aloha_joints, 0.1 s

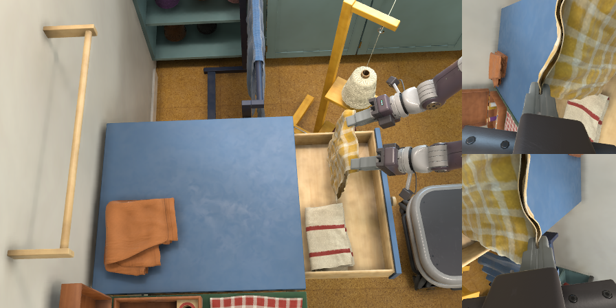R joints -4 11 41 100 7 -29 -93, 580 -162 942, 83 1 -55, 55 0 83, 3. L joints -27 21 35 91 27 -27 -100, 588 -30 944, 83 -19 -53, -54 0 -84, 3. Torso joints 642. Base. Camera 897 489 2246, 2 -40 -91, -100 5 -5
[-0.473, 0.366, 0.617, 1.584, 0.471, -0.469, -1.747, 0.03, -0.076, 0.195, 0.717, 1.750, 0.114, -0.511, -1.627, 0.03, 0.642, 0.000, 0.000, 0.000]

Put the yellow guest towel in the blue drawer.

[-0.493, 0.323, 0.644, 1.633, 0.480, -0.501, -1.736, 0.04, -0.080, 0.156, 0.735, 1.806, 0.115, -0.544, -1.624, 0.04, 0.642, 0.000, 0.000, 0.000]
